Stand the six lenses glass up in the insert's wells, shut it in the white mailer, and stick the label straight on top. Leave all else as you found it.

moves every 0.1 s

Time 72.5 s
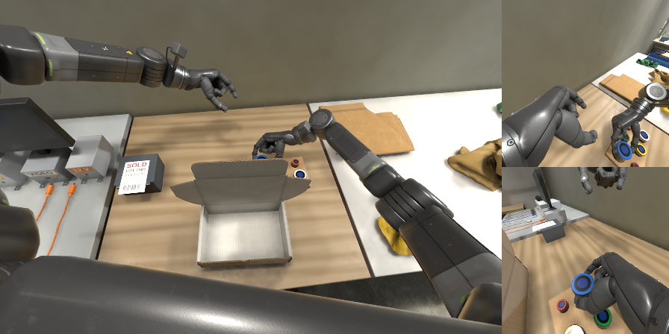C557 R507645352454573449425499566028t515517624i515576625m507545563r490542556l478542551e577598291 L482605380564571470458500409032t515486624i514421626m506457574r490460566l479461560e402535316 E508557

R501505499
R501507499
R501508499
R501509499
R502509499
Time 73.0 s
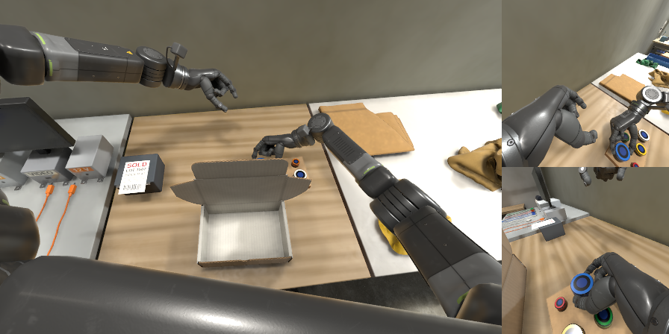C557 R508649352454572449425499566028t517517624i515576625m507545563r490543556l478542551e575599291 L482605380564571470458500409032t515486624i514421626m506457574r490460566l479461560e402535317 E508557

R501504499
hold
hold
hold
hold
R505499497
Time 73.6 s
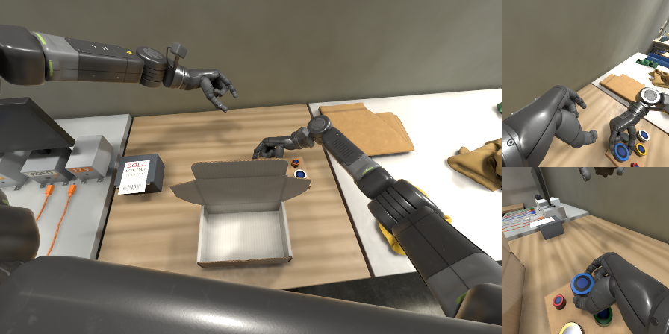C557 R507650352454572449425499566028t516517624i515576625m507545563r490543556l478542551e574600291 L482605380564571470458500409032t515486624i514421626m506457574r490460566l479461560e402535316 E508557

R510499496
R518499494
R525499492500499500500t500517497
R531499490
R532499490500499500500
